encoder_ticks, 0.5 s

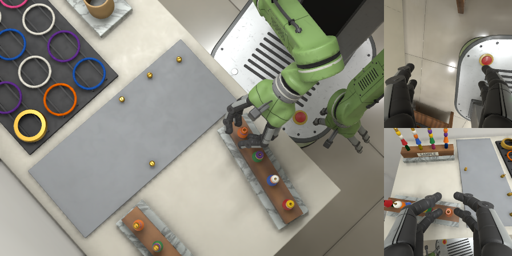R joints -58 -32 62 96 90 135 -88, 394 16 909, 62 -15 -77, -23 -97 0, 22, tips 18 -19 147, 18 19 147, -18 19 147, -18 -19 147. L joints -8 -26 6 59 150 50 -81, 139 240 393, -2 20 -98, 0 -98 -20, 126, tips 18 74 147, 18 -74 147, -18 -74 147, -18 74 147. Torso joints 635. Base. Camera 589 38 2146, -11 -9 -99, -59 81 0
1390,1686,2757,3135,3073,3589,1051,22,18,-19,147,18,19,147,-18,19,147,-18,-19,147,1952,1753,2113,2716,3753,2613,1123,126,18,74,147,18,-74,147,-18,-74,147,-18,74,147,635,0,0,2048

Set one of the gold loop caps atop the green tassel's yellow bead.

1439,1687,2767,3149,3108,3569,1008,22,18,-19,147,18,19,147,-18,20,147,-18,-19,147,1951,1753,2113,2716,3753,2613,1123,126,18,74,147,18,-74,147,-18,-74,147,-18,74,147,635,0,0,2048
